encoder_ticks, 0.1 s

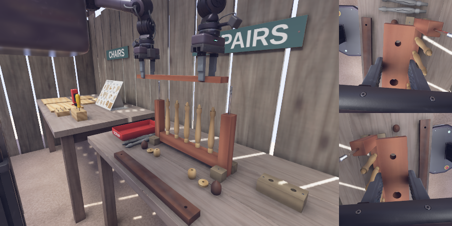R joints 123 51 -122 115 -76 16 65, 437 -232 386, 0 1 -100, -100 7 0, 41. L joints 115 29 -113 105 -74 18 70, 460 107 385, 0 0 -100, 100 -7 0, 41. Torso joints 828. Base. Camera -38 -539 406, 68 69 -25, 71 -71 0
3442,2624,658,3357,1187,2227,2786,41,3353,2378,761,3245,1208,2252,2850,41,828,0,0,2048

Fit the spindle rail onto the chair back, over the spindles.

3435,2543,649,3220,1193,2274,2727,32,3392,2308,690,3113,1244,2327,2780,32,827,0,0,2048
